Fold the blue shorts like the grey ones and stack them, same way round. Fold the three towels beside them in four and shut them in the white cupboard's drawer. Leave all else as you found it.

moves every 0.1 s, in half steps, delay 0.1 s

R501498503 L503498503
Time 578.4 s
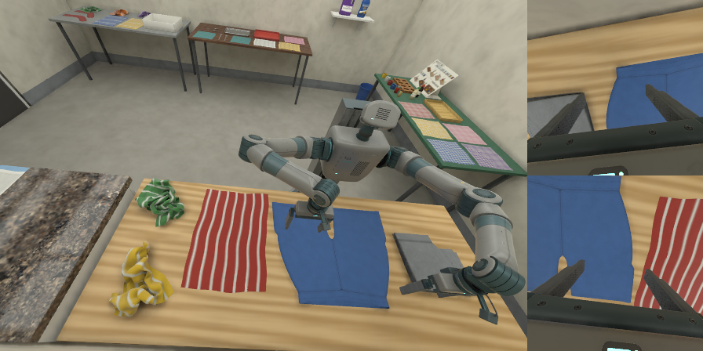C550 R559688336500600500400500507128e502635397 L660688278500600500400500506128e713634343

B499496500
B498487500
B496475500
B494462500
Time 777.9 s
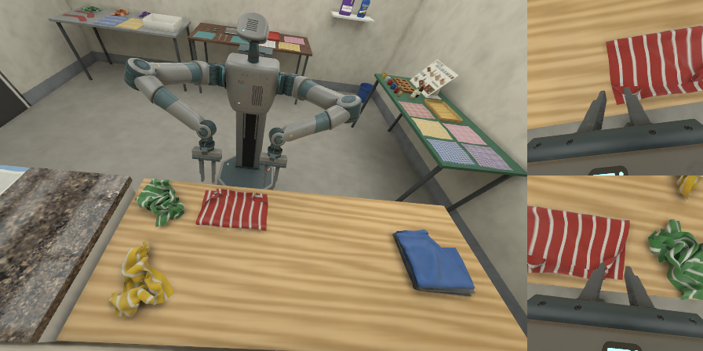C550 R449702401497594466400500508041e382602460 L526702399497594466400499508039e605610445

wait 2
R499512508504500499500 L498512508505500497500
R498528514511500499497 L495528515511500497500
R496552524520500498500 L492550525522500497500
R495568530528500499500 L488568532528500497500
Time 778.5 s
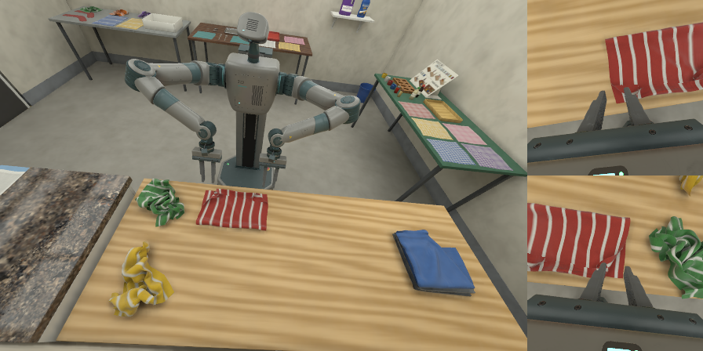C550 R449705403497595469400500508038e382603460 L526705400498595469400500508039e604611445

R493580534532500498500e511550478 L486580536532500498500e464546474
R495584534535500497500e514554477 L486582537534498499500
R495580534532500498500 L488578536532498498500
R496570530528500497500 L489570534528500497500
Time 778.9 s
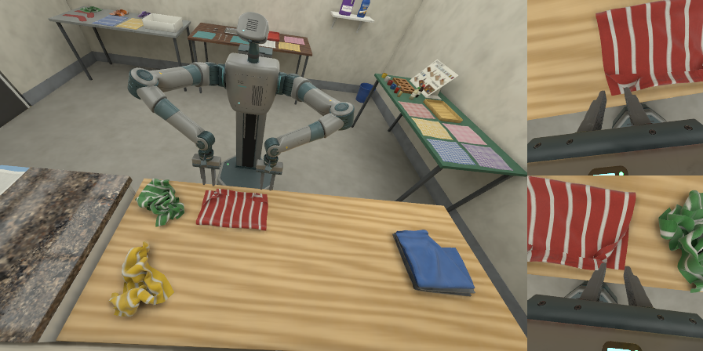C550 R448717407499599486400500508038e383610457 L524717405499599486400500507039e599617441

R496556526521500499500 L491556529523500499500
R498542520518500497500 L493542521517500499500
R498524514 L496524513511500499500
hold
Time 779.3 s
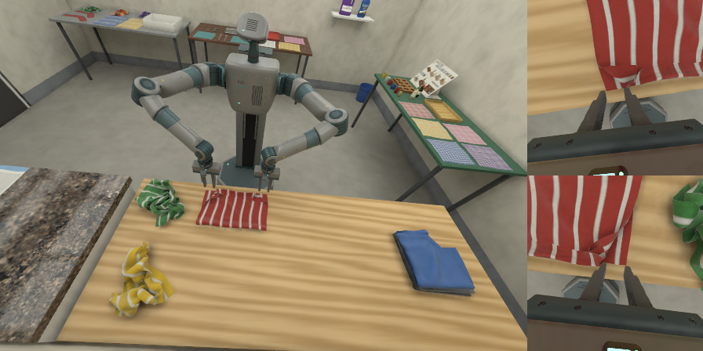C550 R447726411500600498400500508038e385618454 L523726408500600498400500507039e595624438

hold
hold
hold
R500504500 L501504503
R500510500 L499510502
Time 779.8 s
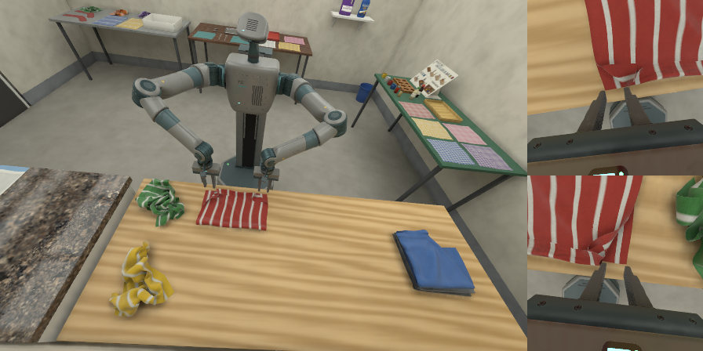C550 R447728411500600500400500508038e385619454 L522727409501600500400500507039e594625438

R500518500 L499518502
R502524501499500502500 L499524502
R500528500 L499528502
R500528500 L499530502
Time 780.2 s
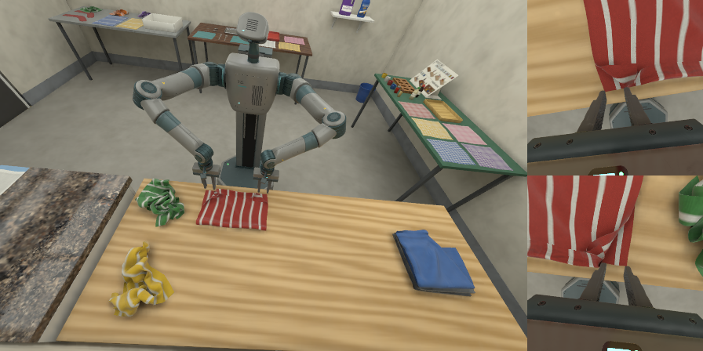C550 R447730411500600500400500508038e385621453 L522730409500600500400500507039e594627438

R501526498 L499530502
R500524500 L499526502e491516495
R500520500 L497520501e490510497
R500514500 L499514502
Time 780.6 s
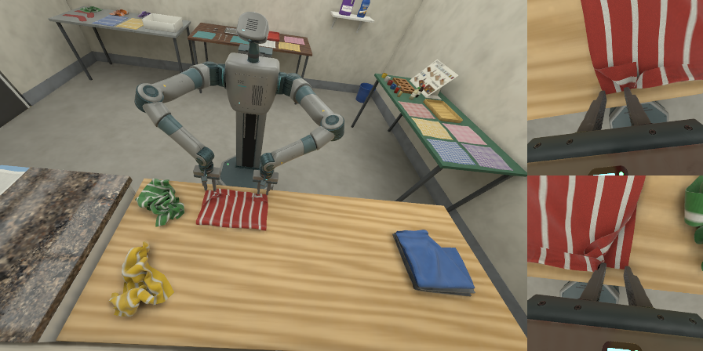C550 R447735411500600500400500508038e386624452 L522735409501600500400501507039e593630437

R499510502
L499502502
hold
hold
R501502503
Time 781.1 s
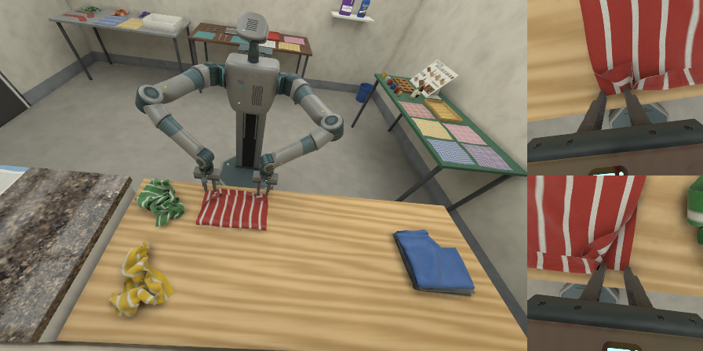C550 R447737411500600500400500508038e387625452 L522736409500600500400500507039e592630437

R501504503 L501502503500500500500
R501506503
R499508502 L501504503
R499508502
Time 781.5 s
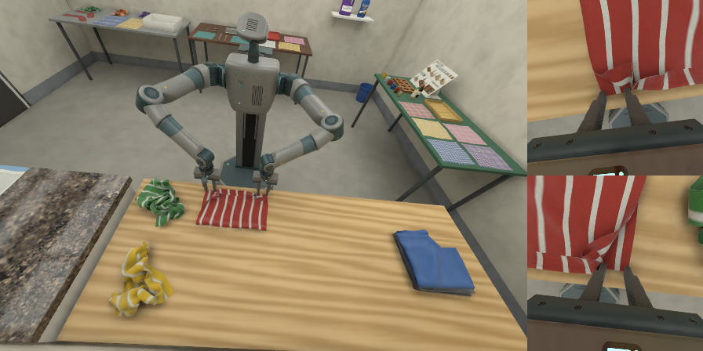C550 R447737411500600500400500508038e387625452 L522736409500600500400500507039e593630437

hold
R499506502
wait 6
L499504502500500500500
hold
hold
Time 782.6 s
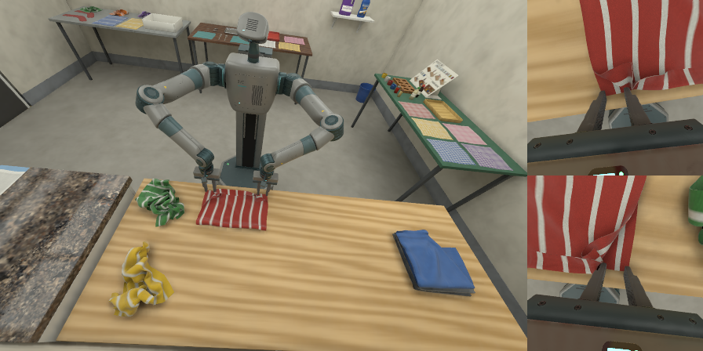C550 R447737411500600499400500508038e386626452 L522737409500600500400500507039e593631437

L501504503
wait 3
R499504502500500500500 L501504503502500501500
R499504502501500498500
R499506502 L501504503501500503500
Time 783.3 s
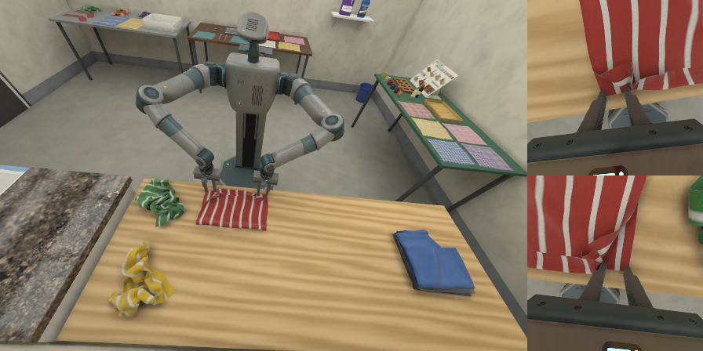C550 R447737411500600499400500508038e386626452 L522737409499600500400499507038e593631437

hold
hold
hold
L499504502
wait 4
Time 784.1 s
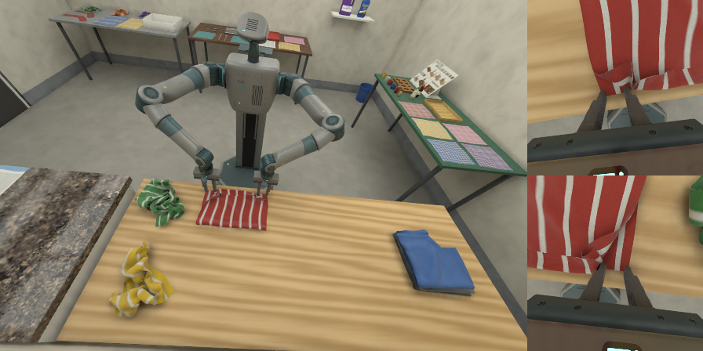C550 R447737411501600500400501508038e386626453 L522737409498600500400498507039e594631437

L501504503500500500500
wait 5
L501500503
L501496504501500498500
L501490504501500496500
L501486509502502494500
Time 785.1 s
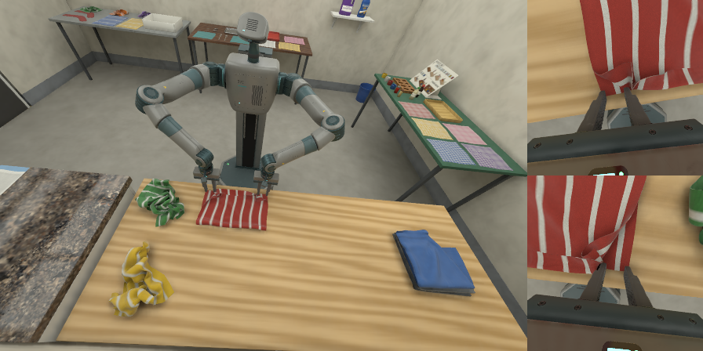C550 R447737411501600500400501508038e386626453 L522737409498600500400498507039e594631437

L501486511
L501490515
L502494520
L503496524
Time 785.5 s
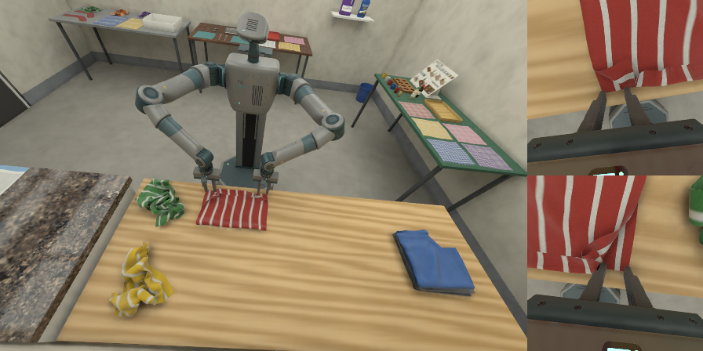C550 R447737411501600500400501508038e386626453 L522735411500600500400500508039e593630437

L501498521
L501500517
L501508511
L501514504
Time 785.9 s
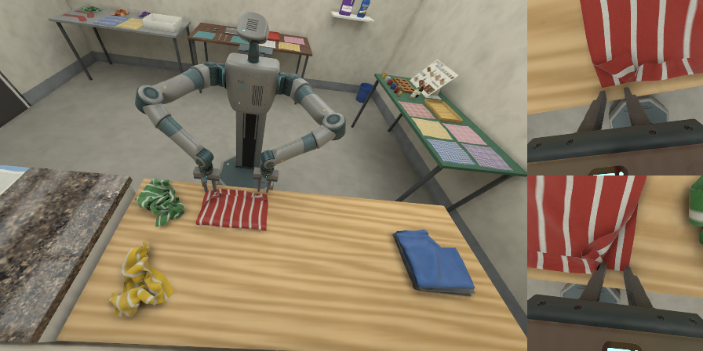C550 R447737411501600500400501508038e386626453 L522735414500600500400500508039e594629438

L501516498
L500510494
L499506491
L498502487
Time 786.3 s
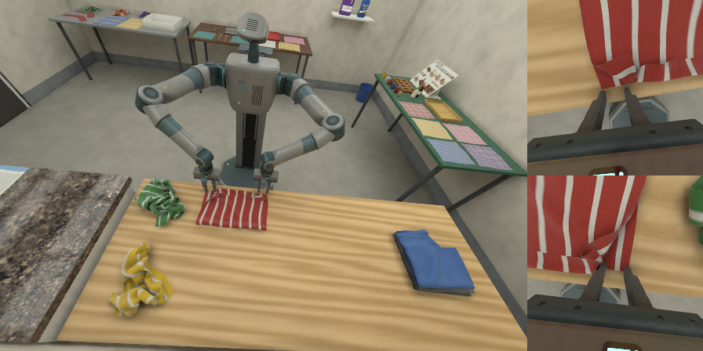C550 R447737411501600500400501508038e386626453 L522737413500600501400500508039e594631437

L497500484
L498498480
L499498483
L500498487
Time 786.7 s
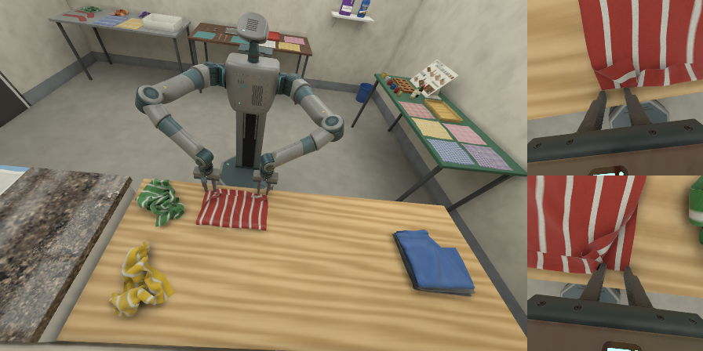C550 R447737411501600500400501508038e386626453 L522737411500600501400500508039e593632437

hold
hold
L498500499
hold
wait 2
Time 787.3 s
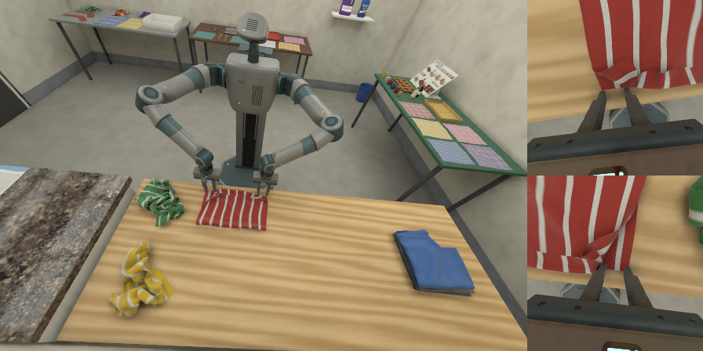C550 R447737411501600500400501508038e386626453 L522737409500600501400500508039e593632437

hold
hold
L502500501
hold
hold
L500502500
hold
L500504500
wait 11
L502500501
L501496503
L501492503498498499500
L501490503498498499497
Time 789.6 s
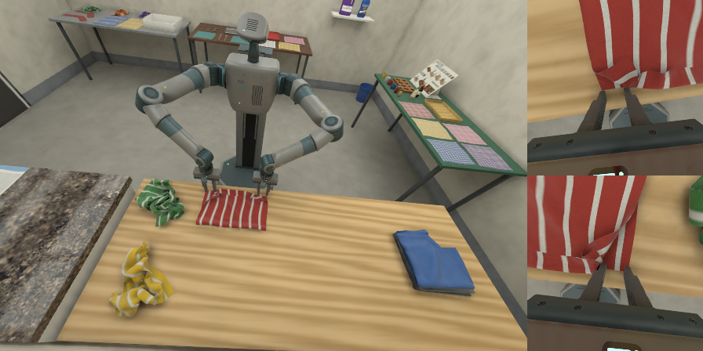C550 R447737411501600500400501508038e386626453 L522737409500600501400500508039e593632437

L500490500498498499490
L499494496
L499498489500500500510
L498500487
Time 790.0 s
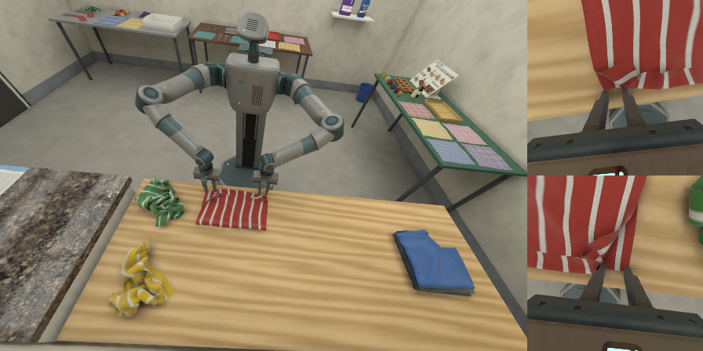C550 R447737411501600500400501508038e386626453 L522736409500600500400500507029e593631437

L499500485
L498500487
L499500489
L499502496
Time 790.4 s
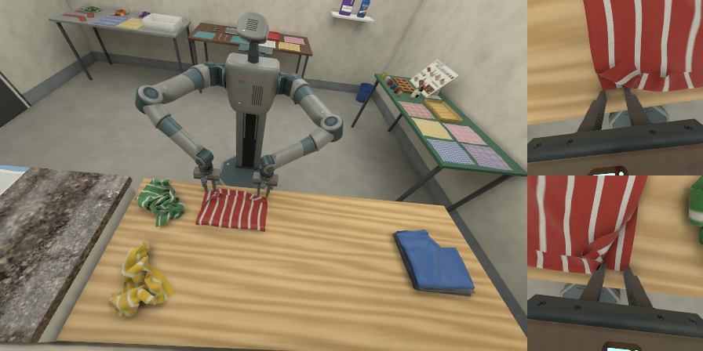C550 R447737411501600500400501508038e386626453 L522736406500600500400500507039e592632437

L501504498
L500504500
hold
hold
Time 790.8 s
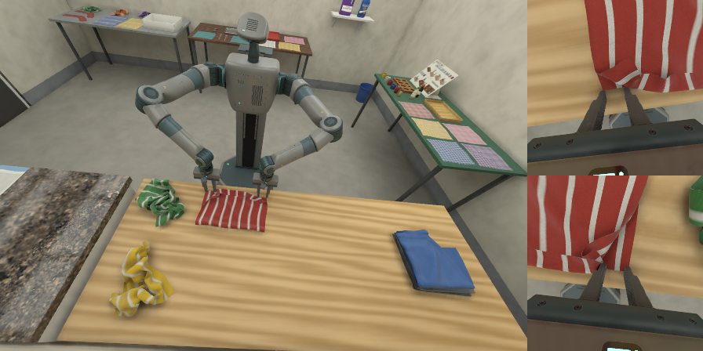C550 R447737411501600500400501508038e386626453 L522737406500600500400500507039e592632437

hold
hold
L499502502
hold
L499504502
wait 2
L500504500
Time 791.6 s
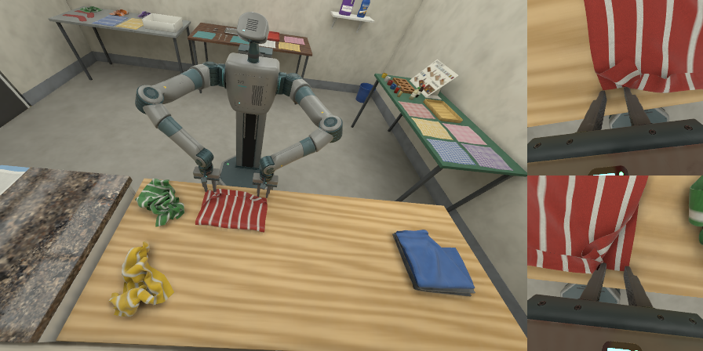C550 R447737411501600499400501508038e386626453 L522737406500600500400500507038e592633437

hold
L502506501
hold
hold
L502504501
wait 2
L501498503
L501490504
L500480506
L499472504500500500497
L500470500
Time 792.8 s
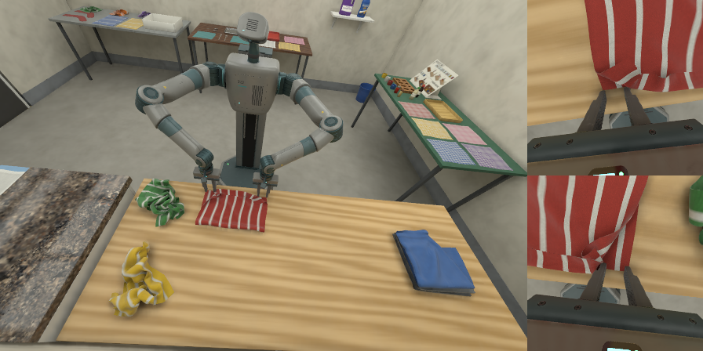C550 R447737411501600500400501508038e386626453 L522736406500600500400500507039e592632437

L499472496501500503500
L501476490501500504500
L502480488501500504500
L502484486501500504500
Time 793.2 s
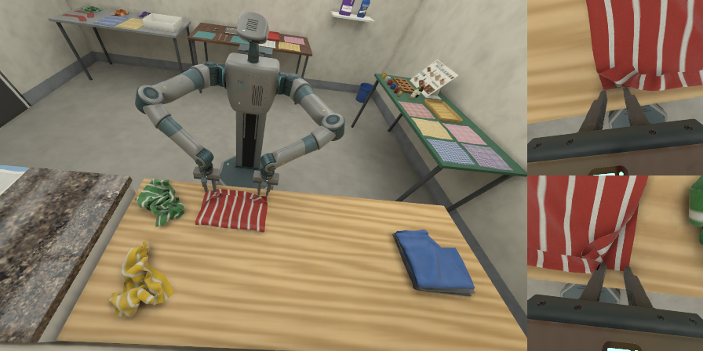C550 R447737411501600500400501508038e386626453 L522732405499600500400499507036e593630437

L502488488
L501492492
hold
hold
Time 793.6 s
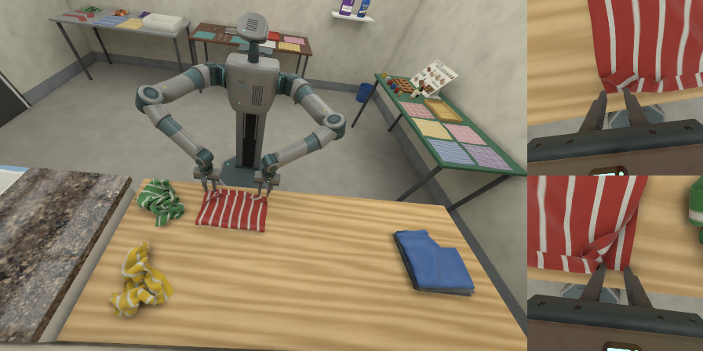C550 R447737411501600500400501508038e386626453 L522730403497600501400497507036e595630438

hold
L497502503499500502500
L496506505
L495512509
L494516511
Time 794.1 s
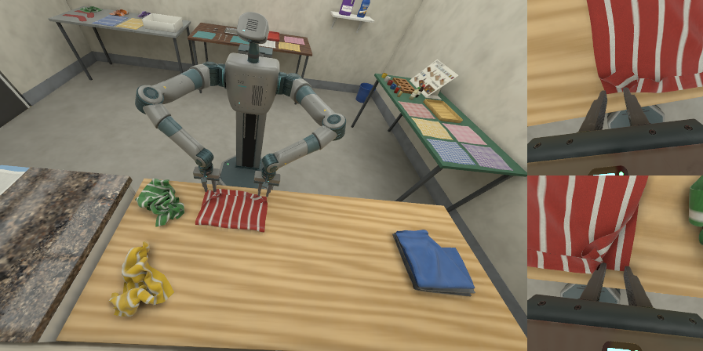C550 R447737411501600500400501508038e386626453 L522730403497600500400497507036e595630438

L495518509499500502500
L496520507
L499520504
L499518502
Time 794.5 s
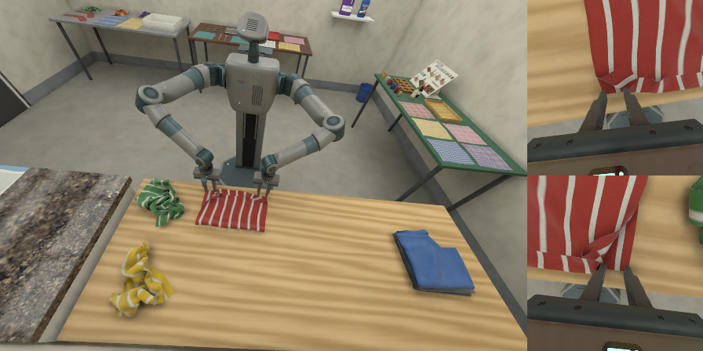C550 R447737411501600500400501508038e386626453 L521734405496600500400496507036e595632438

L499514502e492506499
L499512502
hold
hold
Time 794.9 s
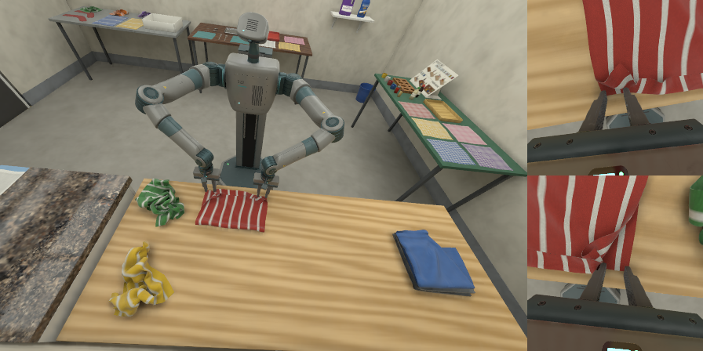C550 R447737411501600500400501508038e386626453 L521736405496600500400496507036e594633437

hold
hold
L500500500
L500502500
hold
L499504502
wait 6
L499504502
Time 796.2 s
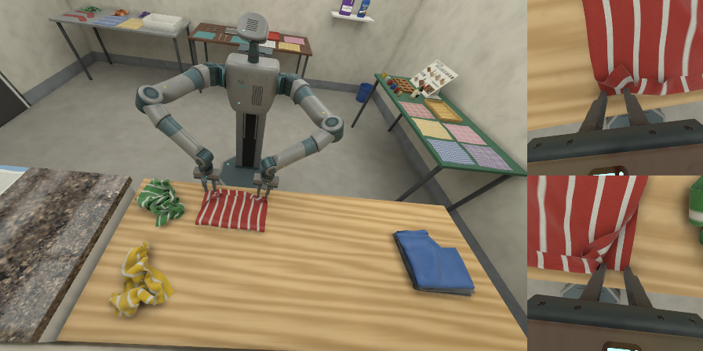C550 R447737411501600499400501508038e386626453 L521737405496600500400496507036e594633437

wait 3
R501506503500500500494 L499504502500500500495
L497504503
R503506503500500500495 L495504503500500500495
R506506502 L493504502499502502500
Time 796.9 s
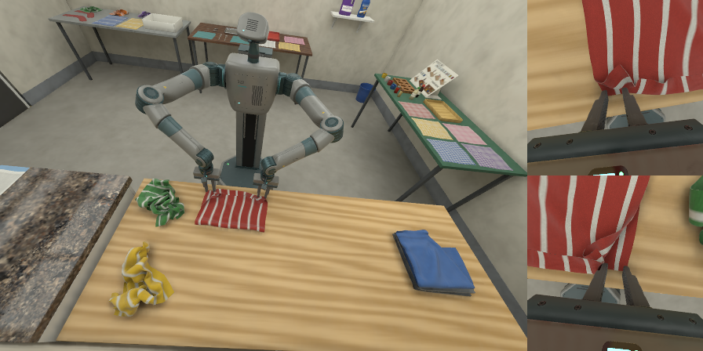C550 R447737410501600499400501508028e386626453 L521737405496600500400496507026e593633437

R506506502502500501495 L493504502501502503496
L491504503501500503500
R506506502502500501495 L492504504501500503495
L492504504
